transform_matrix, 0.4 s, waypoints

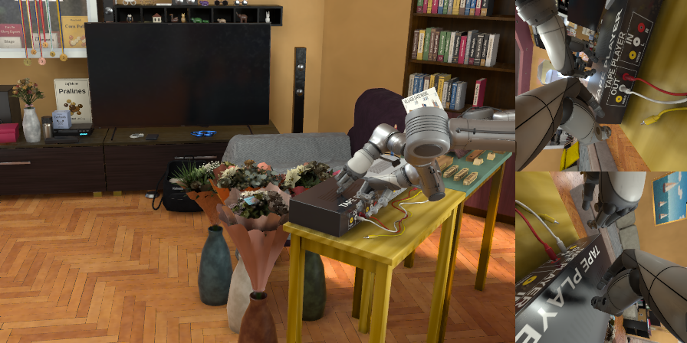R 797 116 111, 57 3 -82, -6 100 0, 7, tips 16 34 134, 17 67 135, 7 47 81, -11 43 71. L 663 215 99, 29 52 -80, -93 35 -10, 10, tips 15 -32 134, 16 -69 136, 7 -47 80, -11 -44 71. Base. Camera 9 1738 795, 54 -77 -33, -82 -58 1
right matrix: -0.820 -0.057 0.570 0.797 -0.047 0.998 0.032 0.116 -0.571 0.000 -0.821 0.111; gripper: 0.007; thumb: 0.016 0.034 0.134; index: 0.017 0.067 0.135; middle: 0.007 0.047 0.081; ring: -0.011 0.043 0.071
left matrix: -0.228 -0.930 0.289 0.663 -0.774 0.353 0.525 0.215 -0.590 -0.104 -0.801 0.099; gripper: 0.010; thumb: 0.015 -0.032 0.134; index: 0.016 -0.069 0.136; middle: 0.007 -0.047 0.080; ring: -0.011 -0.044 0.071
base: 0.000 0.000 0.000

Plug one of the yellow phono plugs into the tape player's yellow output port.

right matrix: -0.817 -0.059 0.574 0.797 -0.049 0.998 0.032 0.116 -0.575 -0.002 -0.818 0.111; gripper: 0.006; middle: 0.007 0.047 0.080
left matrix: -0.453 -0.826 0.335 0.640 -0.680 0.563 0.470 0.191 -0.577 -0.015 -0.816 0.063; gripper: 0.011; index: 0.016 -0.070 0.136; middle: 0.007 -0.047 0.079; ring: -0.011 -0.044 0.072
